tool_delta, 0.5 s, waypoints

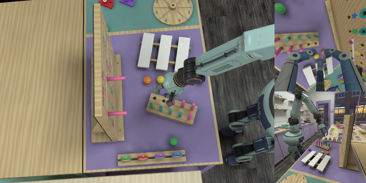R 37 1171 435, -40 91 7, -59 -31 75, 26, tips 0 -21 146, 18 10 146, -18 11 147. Base. Camera 1368, -6 94 35, 100 6 0

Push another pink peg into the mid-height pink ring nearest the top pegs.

R448447538535467515501t500500500i500500500m500500499
